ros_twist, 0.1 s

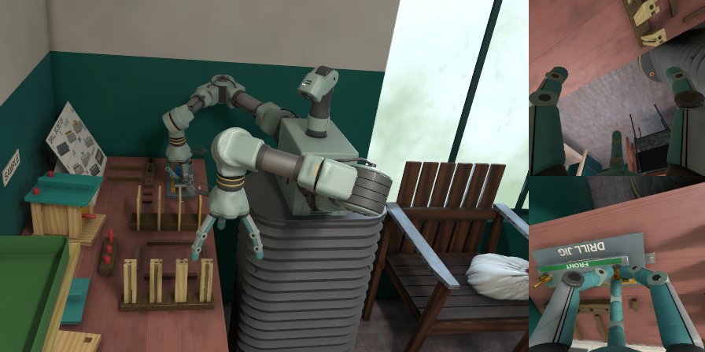R 400 -342 69, -12 -13 -98, 66 73 -17, 12, tips 0 -14 146, 12 6 145, -13 6 145. L 338 420 288, 0 0 -100, 0 -100 0, 142, tips 0 82 147, 71 -41 147, -71 -41 147. Base. Camera 493 1381 946, -21 -87 -44, -98 18 10

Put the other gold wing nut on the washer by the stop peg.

right_twist: {linear: {x: -0.005, y: 0.012, z: -0.001}, angular: {x: 0.00, y: 0.00, z: 0.00}}
right_gripper: {position: 0.000}
right_thumb: {thumb_x: 0.000, thumb_y: 0.000, thumb_z: 0.000}
right_index: {index_x: 0.000, index_y: 0.000, index_z: 0.000}
right_middle: {middle_x: 0.000, middle_y: 0.000, middle_z: 0.000}
left_twist: {linear: {x: 0.000, y: 0.000, z: 0.000}, angular: {x: 0.00, y: 0.00, z: 0.00}}
left_gripper: {position: 0.142}
left_thumb: {thumb_x: 0.000, thumb_y: 0.000, thumb_z: 0.000}
left_index: {index_x: 0.000, index_y: 0.000, index_z: 0.000}
left_middle: {middle_x: 0.000, middle_y: 0.000, middle_z: 0.000}
cmd_vel: {linear: {x: 0.000, y: 0.000}, angular: {z: 0.00}}
